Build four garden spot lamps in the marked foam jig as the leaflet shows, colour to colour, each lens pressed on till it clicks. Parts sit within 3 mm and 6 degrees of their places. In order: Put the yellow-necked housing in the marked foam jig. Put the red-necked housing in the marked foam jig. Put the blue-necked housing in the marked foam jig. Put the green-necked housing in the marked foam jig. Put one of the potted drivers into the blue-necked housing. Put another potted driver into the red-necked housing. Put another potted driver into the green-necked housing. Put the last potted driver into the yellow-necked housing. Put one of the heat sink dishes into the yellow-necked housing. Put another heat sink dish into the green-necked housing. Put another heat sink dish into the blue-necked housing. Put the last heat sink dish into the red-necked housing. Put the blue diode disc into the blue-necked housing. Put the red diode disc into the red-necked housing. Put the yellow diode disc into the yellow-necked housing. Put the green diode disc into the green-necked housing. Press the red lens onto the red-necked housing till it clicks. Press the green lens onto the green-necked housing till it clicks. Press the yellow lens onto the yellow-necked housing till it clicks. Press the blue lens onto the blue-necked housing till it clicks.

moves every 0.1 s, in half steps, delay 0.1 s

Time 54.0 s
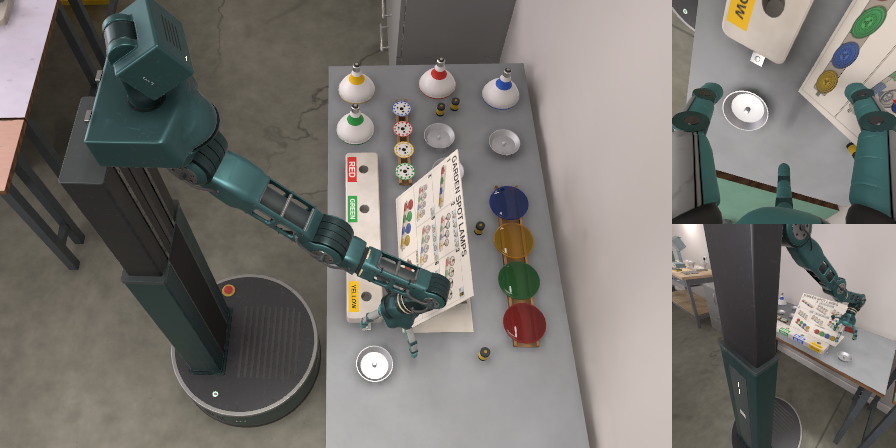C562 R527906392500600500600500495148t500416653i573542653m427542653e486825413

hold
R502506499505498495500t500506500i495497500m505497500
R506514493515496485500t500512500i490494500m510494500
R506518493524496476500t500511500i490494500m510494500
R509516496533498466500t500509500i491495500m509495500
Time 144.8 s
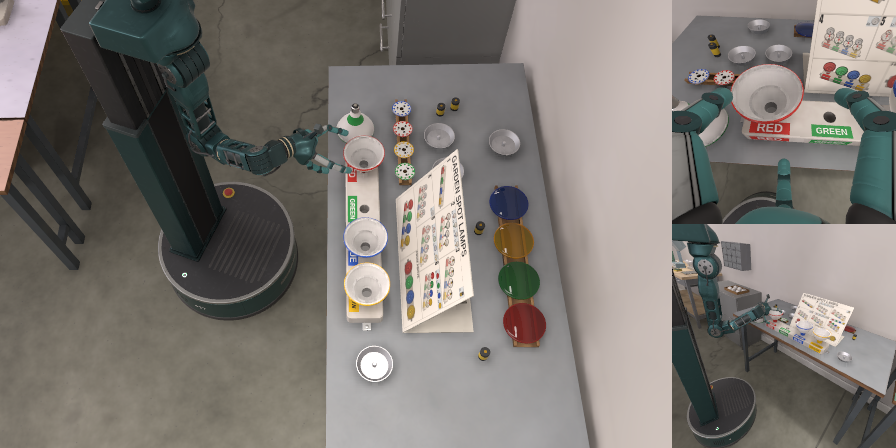C562 R490899519585553506482539410129t500427652i563536652m437536652e391901539

R497516602478460457500
R503518598478460457500
R511522594478462457500
R518526587480464457500
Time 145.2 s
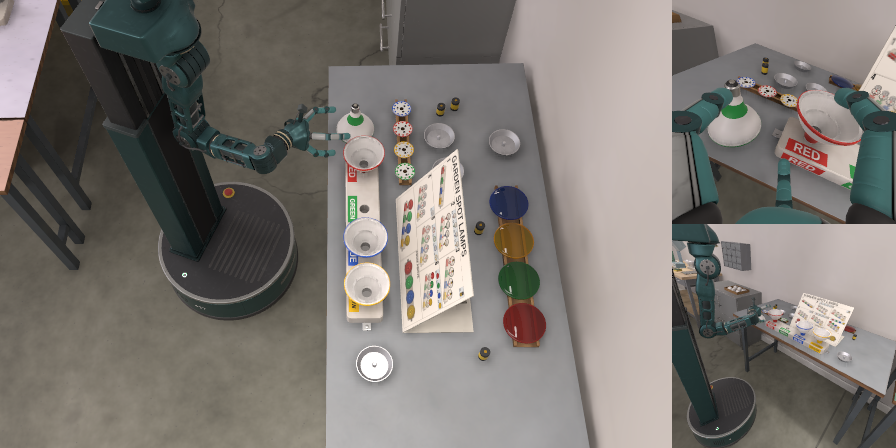C562 R489902542593527527521523405129t500427652i563536652m437536652e382899542

R518524569482470463500
R514520547487480475500
R509512526493488486500
hold
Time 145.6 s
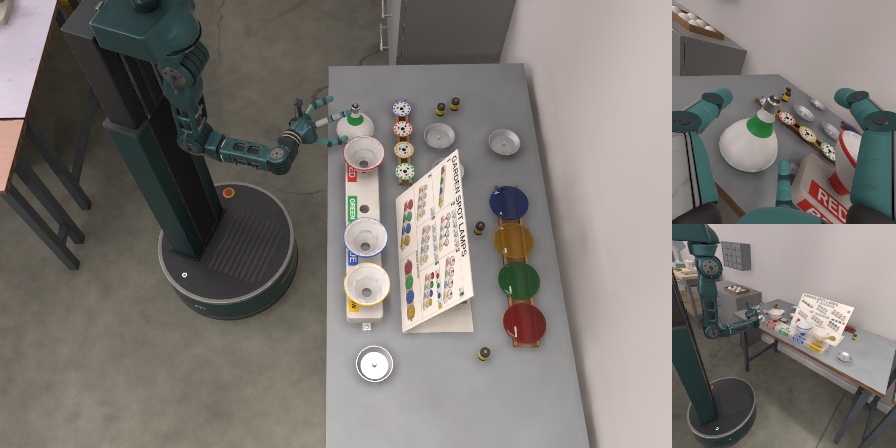C562 R492907558589507544544502410129t500427652i563536652m437536652e386900538

hold
hold
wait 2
Rt500512502i491495502m510494502
Rt500515503i489494502
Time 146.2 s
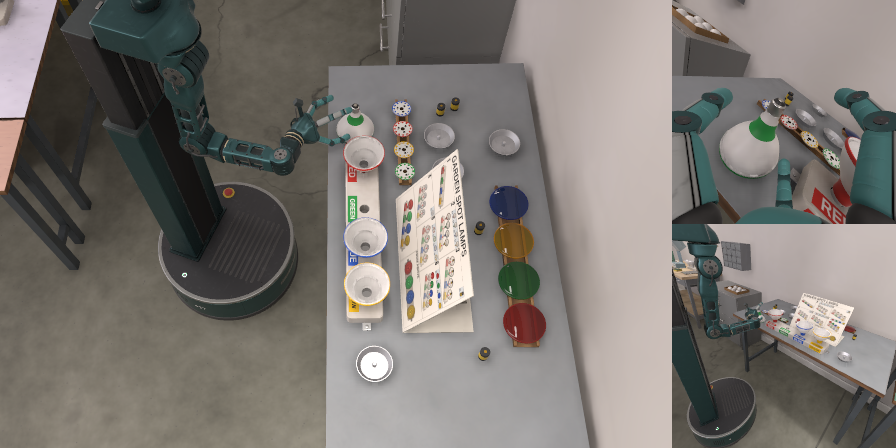C562 R493907559589505546546501411129t500427652i563536652m437536652e387900537

Rt500513502i489494502m511494502
Rt500508500i489494501m511494501
Ri489494500m511494500
Rt500504499i489494500m511494500
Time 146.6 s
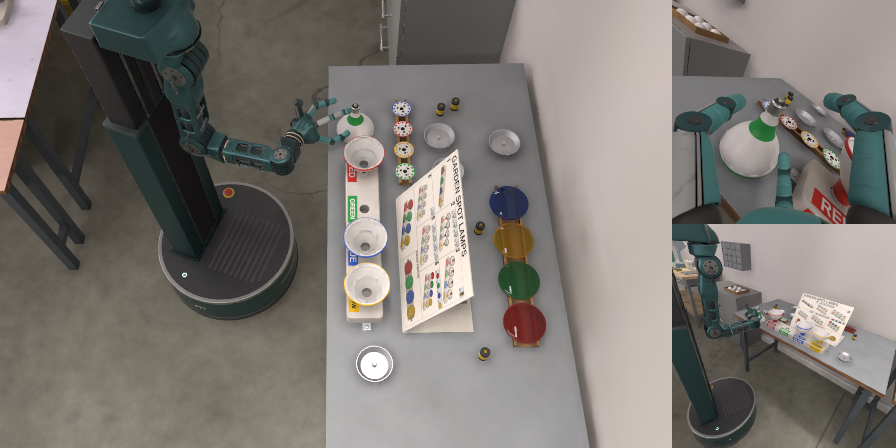C562 R493907559589505546546501411100t500442655i551529655m449529654e387900537

Rt500504499i491495500m510494499
Rt500505498i492495500m510494499
Rt500504499i492496500m510494499
Ri493496500m509495499
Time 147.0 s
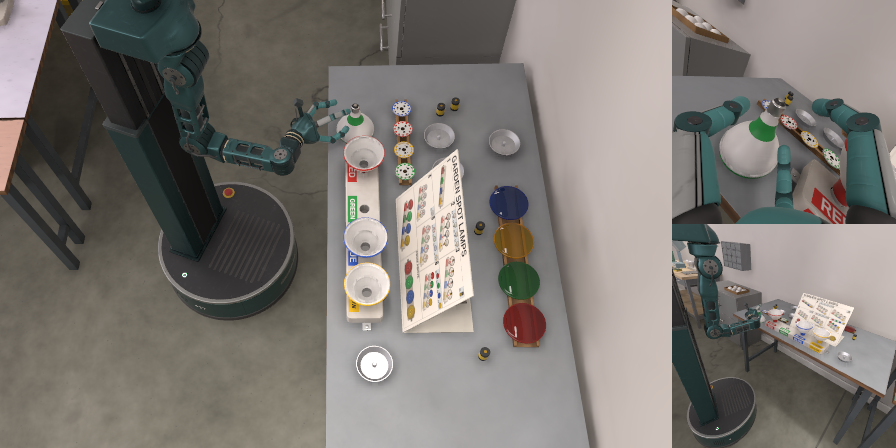C562 R493907559589505546546501411078t500448653i539523655m462522654e387900537

Ri493496500m508495499
Ri493496500
R504502502i488493499
R520510507i488493499
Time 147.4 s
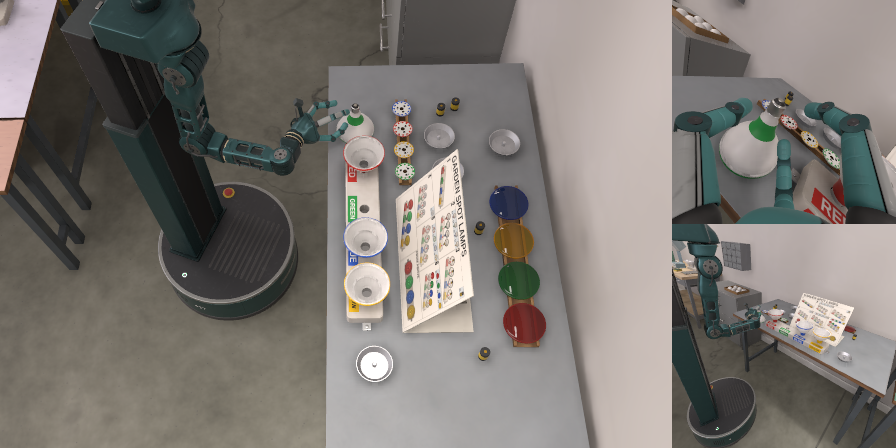C562 R493907559589505546546501411062t500450653i531518655m472516653e387900537

R537518512498500498500i488493498
R545522516
R543522518
R529514519
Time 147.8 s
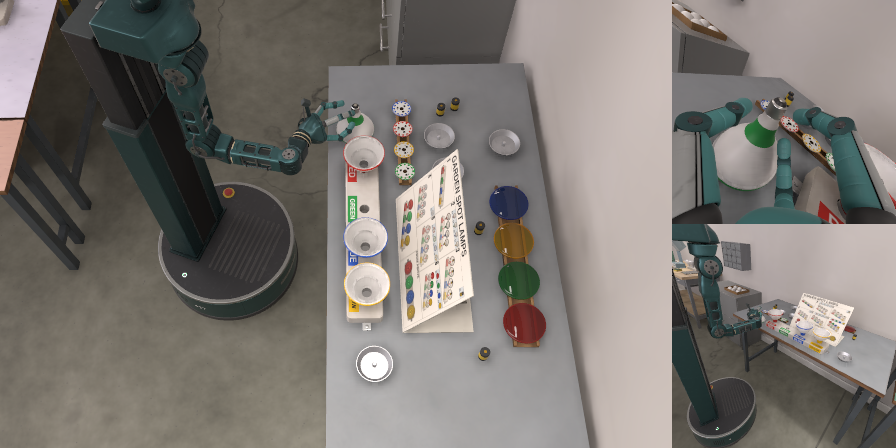C562 R499910562589505546546500411051t500450653i518510653m473516653e393901535

R517506517
R506502510
hold
R500500500
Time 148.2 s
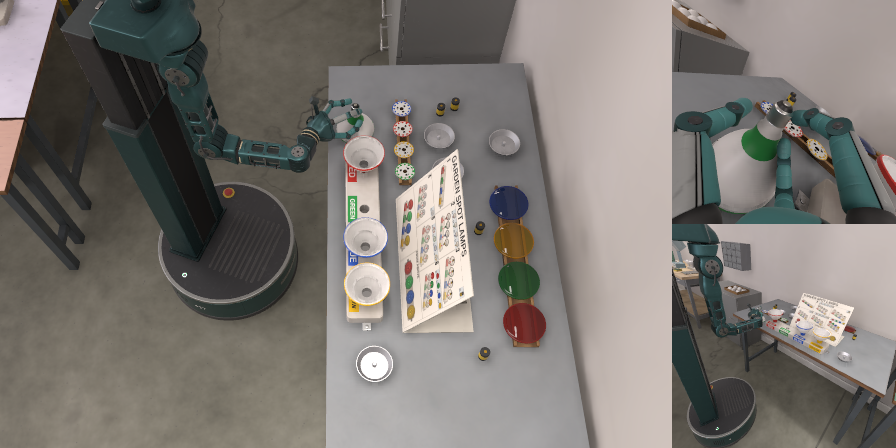C562 R504912565589505546546500411050t500450653i516509653m473516653e397901534

hold
Rt500511500
Rt500515502
Rt500515502
Rt500515501
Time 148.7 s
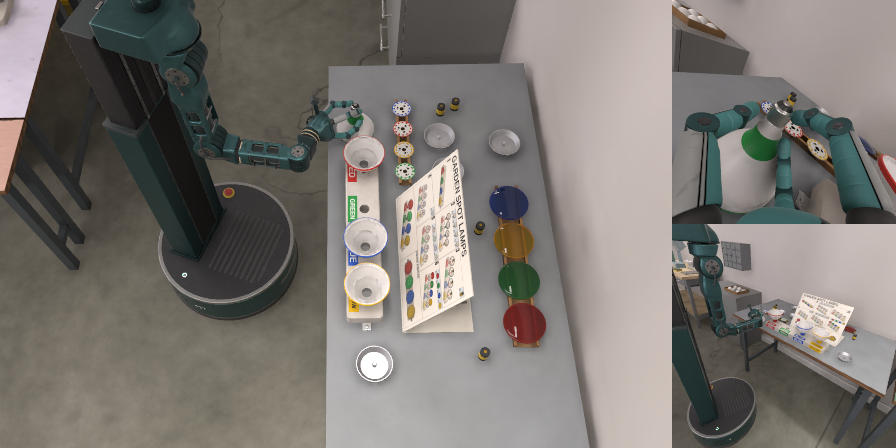C562 R504912565589505546546500411043t500461654i516509653m473516653e397901534

Rt500518499
Rt500515498
Rt500521495i499499500
Rt500524492i497498499m502499500
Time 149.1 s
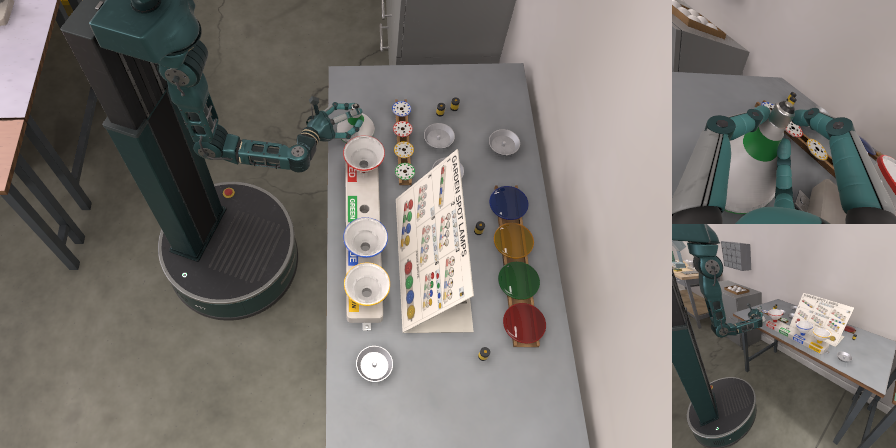C562 R504912565589505546546499411036t500473656i517510653m472516653e397901534

Rt500527488i496498498
Rt500528487i494497497m504498499
Ri493496496m505497498
Rt500528486i491495496m506496498
hold
R500498500500500502500
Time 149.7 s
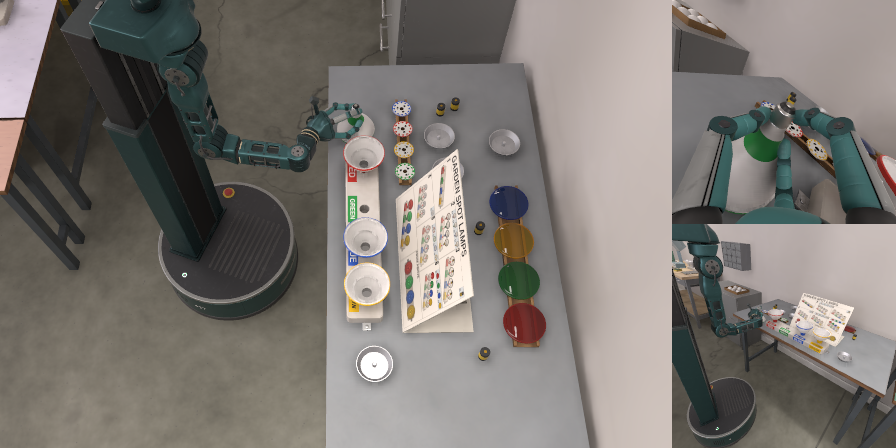C562 R504912565589505546546499411035t500474655i517510653m472516653e397901534

R500480498500500504500
R500460498502502508500
R502456500505506524500
R504464500506508540500
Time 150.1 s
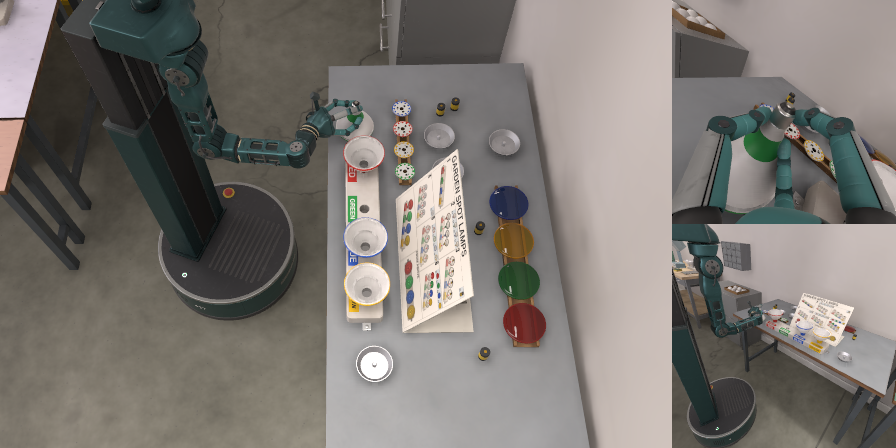C562 R504907565589510545545503411035t500474655i517510653m472516653e396901534

R506470500509512550500
R510476499511514554500
R512484499513514555500
R514492499513514555500
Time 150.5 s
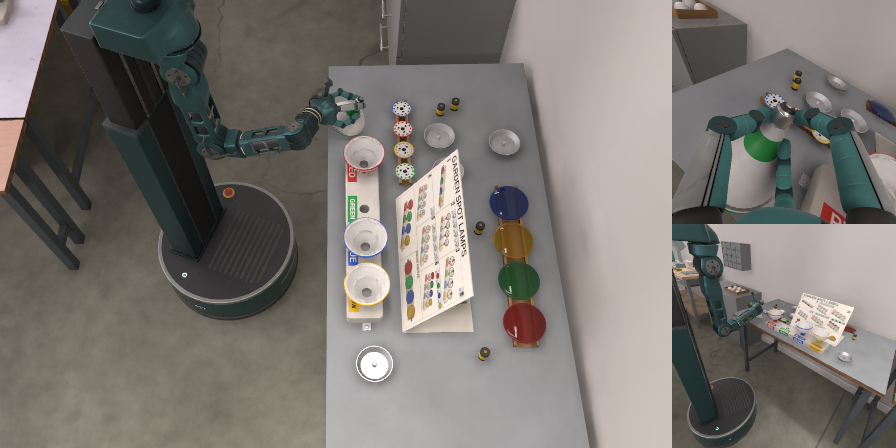C562 R506902565583540539532523408035t500474655i517510653m472516653e399901534

R516498501513516555500
R516502503513518555500
R516506505513520555500
R518510505511520556500
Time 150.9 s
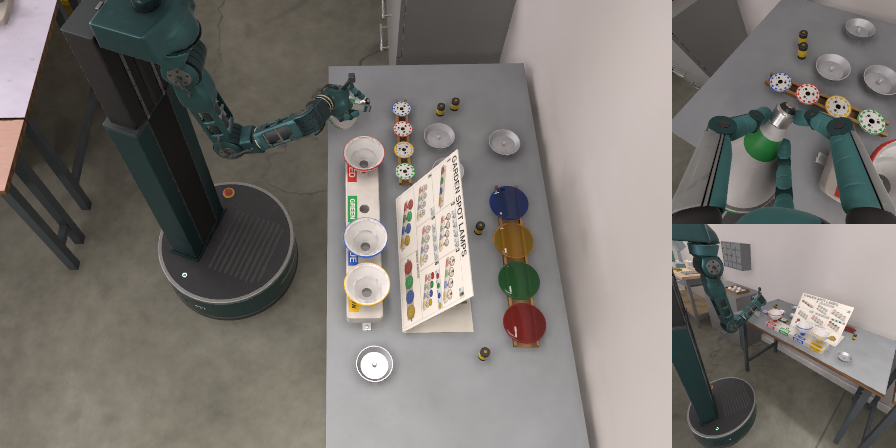C562 R509903565565568534506540409035t500474655i517510653m472516653e411900533

R520512505511520554500
R520516505511522554500
R522520507511522554500
R524522509509522554500
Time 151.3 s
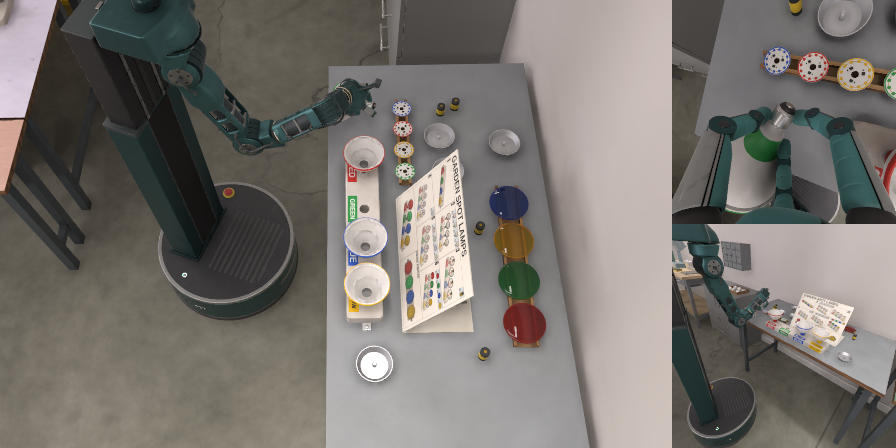C562 R513906566538587532474544414035t500474655i517510653m472516653e426896534

R524524509505524554500
R524526509505524554500
R522530509503526552500
R522532509501526550500
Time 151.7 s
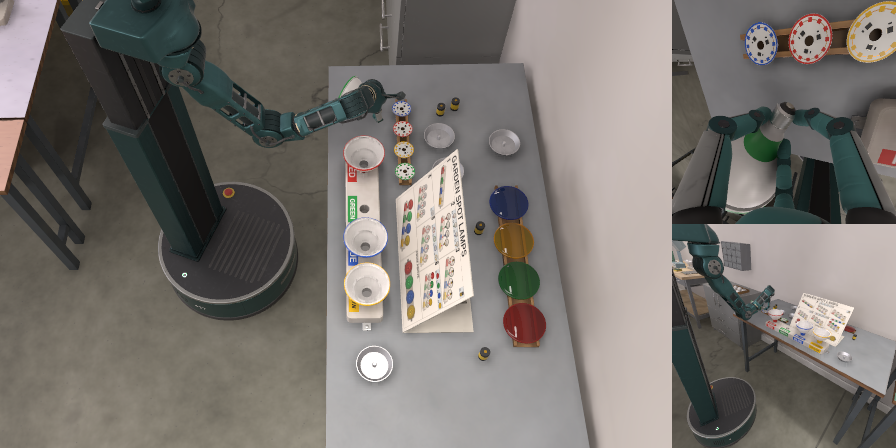C562 R517912568505594533444530423035t500474655i517510653m472516653e441888535

R518532509498526548500
R514532509498524544500
R510530505498520534500
R506524502499512520500
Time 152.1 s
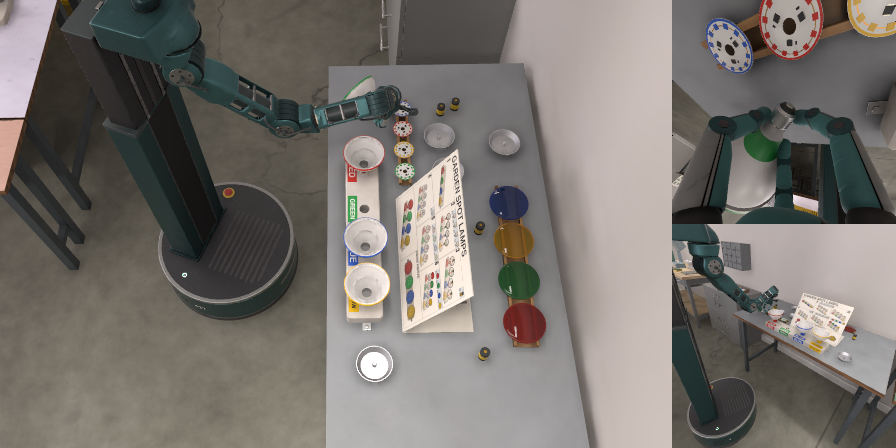C562 R520920570478592534424505435035t500474655i517510653m472516653e453879537

R500514500500506508500
hold
hold
hold
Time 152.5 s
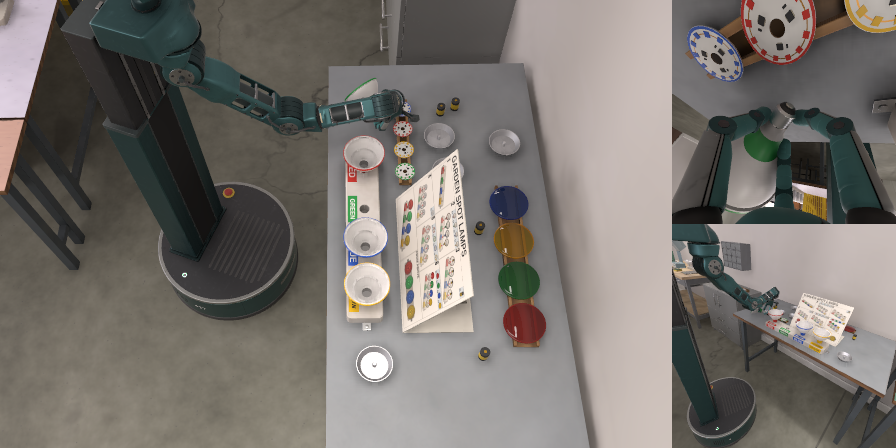C562 R520922570473590534421500439035t500474655i517510653m472516653e456876537

R502514500t500509497m501499500
R502528500t500505498
R502532500
R500528500t500508498i493496497m501500500
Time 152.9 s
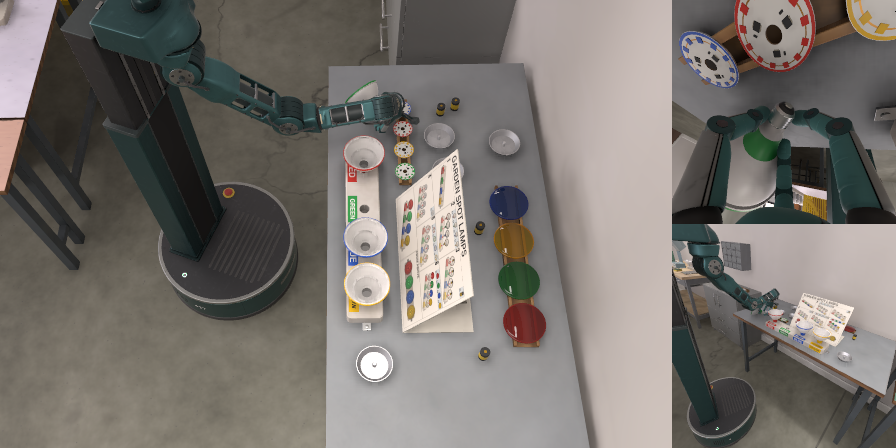C562 R521926570473590534421500439036t500472655i516509652m472516653e456877537

R500520500500500500500i494497498
R500516500
hold
hold
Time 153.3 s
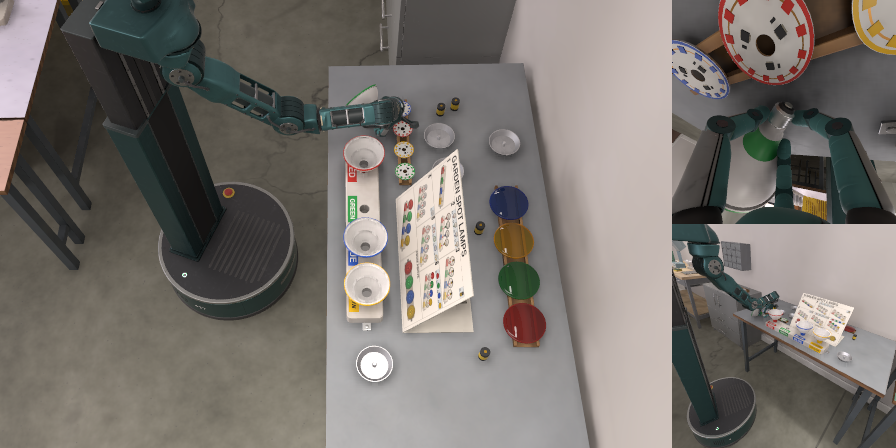C562 R521931570473590534421500439036t500472656i516509653m472516653e456876537

hold
Rt500495499
Rt500496498i493496497
Rt500496498
Rt500496498
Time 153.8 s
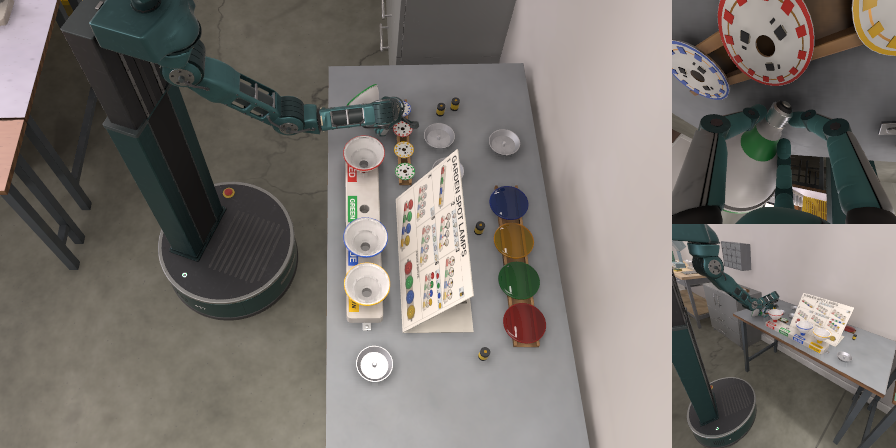C562 R521931570473590534421500439036t500467654i512507651m472516653e456876537

Rt500494499
Rt500492500
Rt500489501
Rt500492500
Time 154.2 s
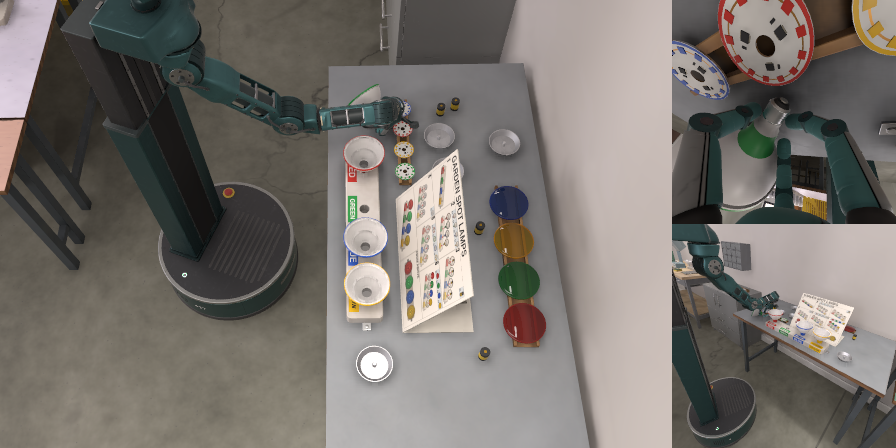C562 R521931570473590534421500439039t500459653i509505650m472516653e456876537

Rt500498499
Rt500502499
Rt500503499
hold
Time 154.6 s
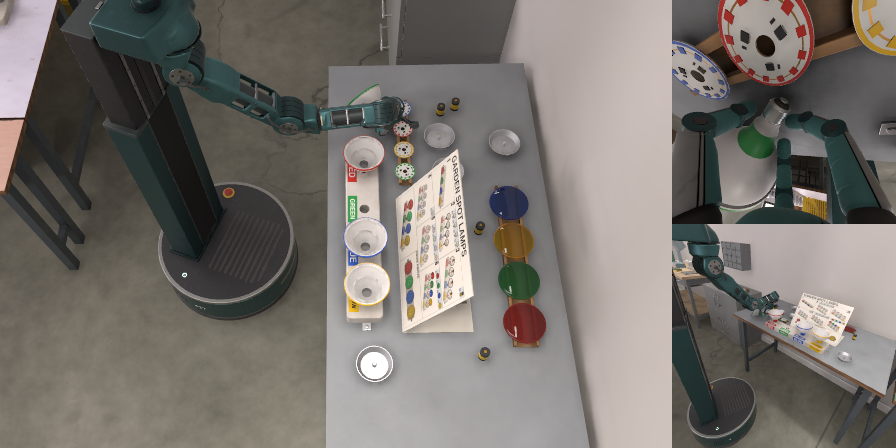C562 R521931570473590534421500439041t500455653i509505650m472516653e456876537

hold
R500478494t500504500i525514502m494504500
R497454488498498500500t500499500i529517502m489506500
R497444490486492497500t500492500i530517502m485509500
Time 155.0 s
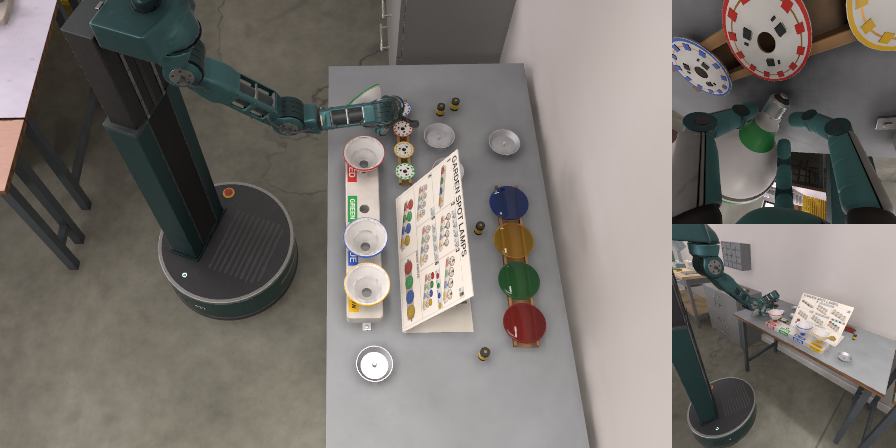C562 R521927569473590534421500438049t500458652i520511652m470518653e456876537

R496442496474486491500t500486500i523513500m484509499
R492436508461478484500t500483500i519511500m484509500
R489430523451474480500t500483500i517510500m484509500
R486428535447474475500t500482500i516509500m484509500
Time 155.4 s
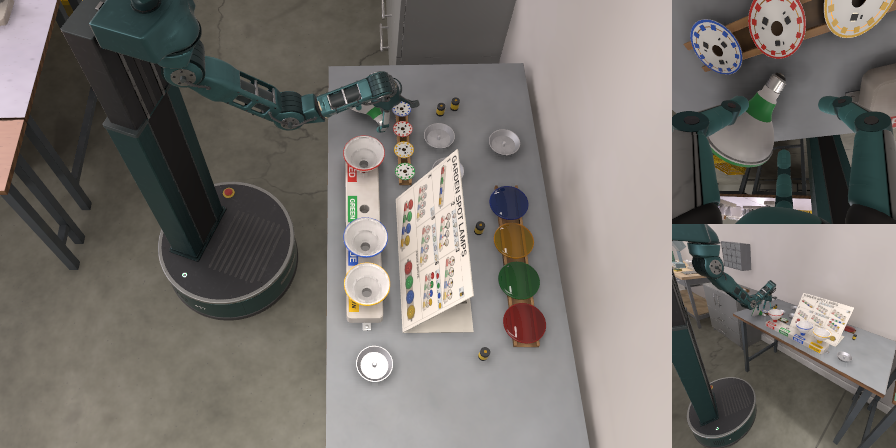C562 R519914569479597509429492430097t500442653i549528653m451528653e456876541

R480432545448476471500t500484500i514508500m486508500
R473444557450478468500i509505499m491505499
R467460568450478466500
R464486572450478466500
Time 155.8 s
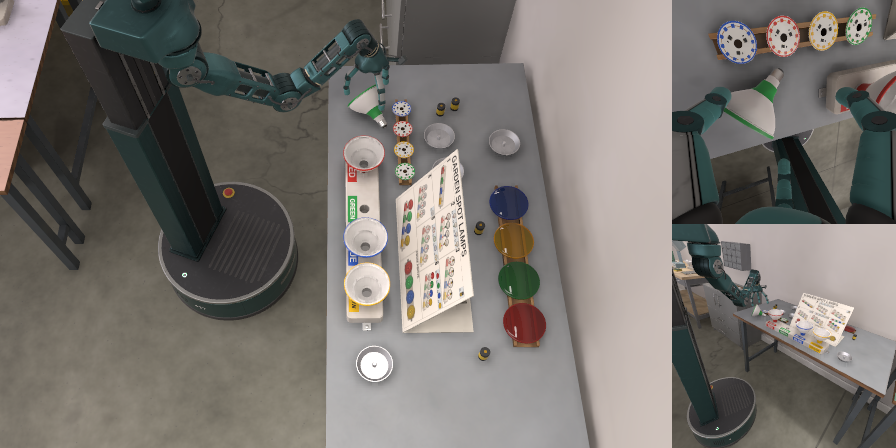C562 R515900579504595470439478424133t500424653i565537653m436537653e452876557

R463508570450480466500
R465534558450482464500
R466554548450480464500t500501500
R470568536450480466500
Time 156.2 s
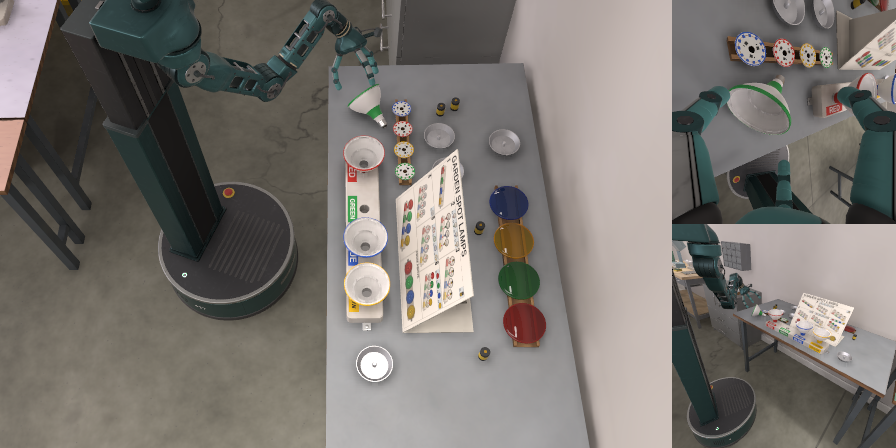C562 R508904592533573440443465426135t500423653i566538652m435538652e437881571

R473572525454482468500
R479562517465484474500
R487544511475488483500
R494522504488494493500
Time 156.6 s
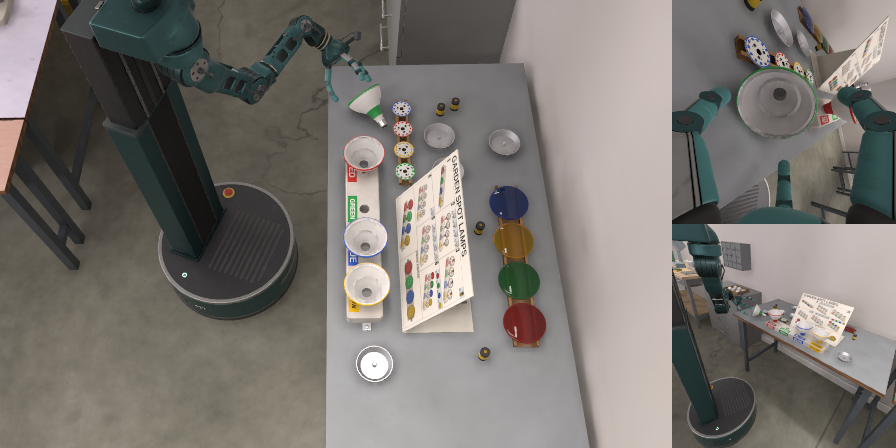C562 R504917597554542427443455431134t500424653i566538652m435538652e424886573

hold
R500500498
R500500498500500500500
hold
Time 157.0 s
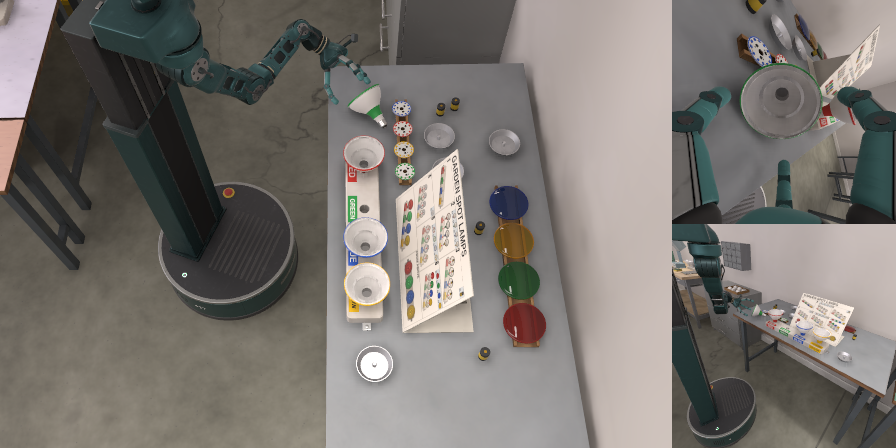C562 R503918597557538427444453432134t500424653i566538652m435538652e423887573

hold
R514508491502502500500
R527514483502504500500
R533516476
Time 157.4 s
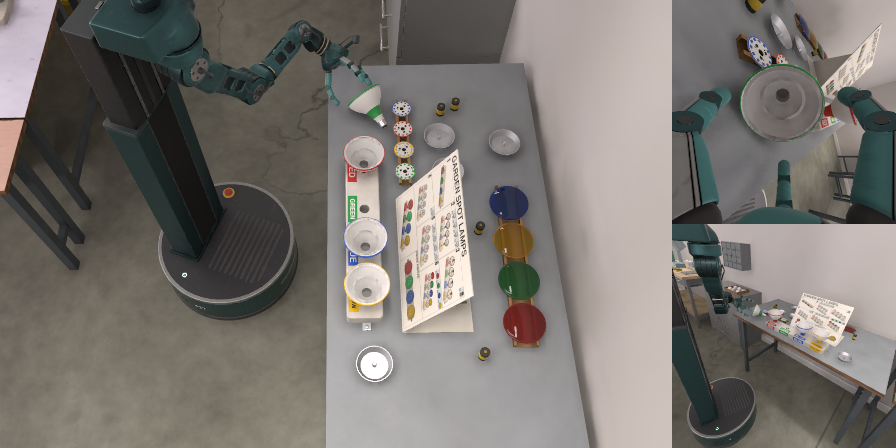C562 R505920596556539427443454432134t500424653i566538652m435538652e424887573

R531516474
R523514475
R515510481
R507506490
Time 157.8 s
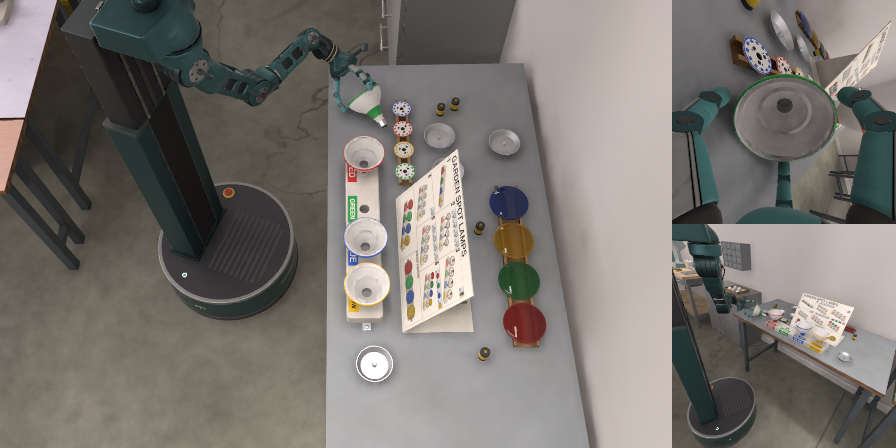C562 R511923591555539426442454433134t500424653i566538652m435538652e427886571

hold
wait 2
Rt500505500i495497500m505497500
hold
Ri495497500m505497500
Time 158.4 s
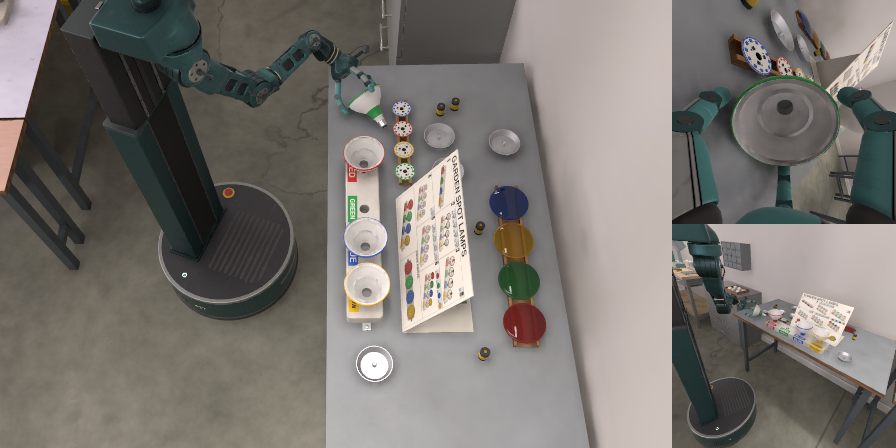C562 R512923590555539426442454433132t500426653i565537652m436537652e427887571

Rt500502500i495497500m505497500
Ri495497500m505497500
Rt500502500i495497500m505497500
Rt500503499i495497500m505497500
